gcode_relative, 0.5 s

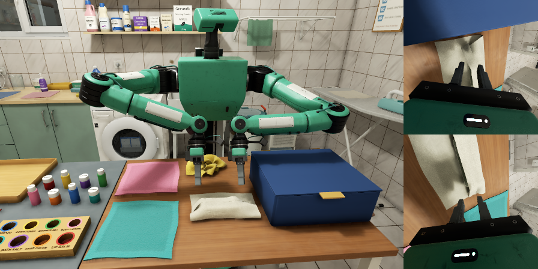R 525 -87 894, 51 0 -86, 86 -8 51, 30. L 529 73 891, 50 1 -86, 83 -29 48, 30. Base. Camera 1259 -113 1391, -92 5 -39, 6 100 0

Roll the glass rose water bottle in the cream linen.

T1 G91 G1 X-2.0 Y-0.1 Z10.1 A1.0 B2.6 C-1.8 S30.0
T2 G91 G1 X-3.1 Y1.9 Z10.7 A-0.5 B2.5 C0.6 S29.9
